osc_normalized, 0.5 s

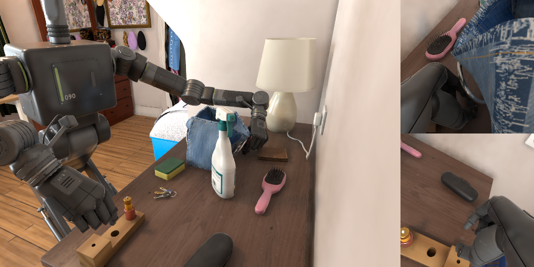R 526 -222 118, -6 25 -97, 97 23 0, 15, tips 15 26 124, 15 68 126, 6 43 74, -10 40 66, -21 39 60. L 540 384 15, -29 -34 -89, -74 67 -2, 3, tips 15 -32 124, 16 -56 125, 6 -44 63, -10 -42 57, -22 -41 51. Base. Camera 925 -401 472, -56 72 -40, 79 61 -2

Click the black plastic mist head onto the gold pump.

[0.000, 0.002, 0.001, 0.000, 0.000, 0.000, 0.67, 0.000, 0.000, 0.000, 0.000, 0.000, 0.000, 0.000, 0.000, 0.000, 0.000, 0.000, 0.000, 0.000, 0.000, 0.000, 0.237, 0.079, 0.252, 0.289, -0.026, 0.079, 1.00, 0.000, 0.000, 0.000, 0.000, 0.000, 0.000, 0.000, -0.007, -0.002, 0.000, 0.000, 0.000, 0.000, 0.000, 0.000, 0.000, 0.000, 0.000]
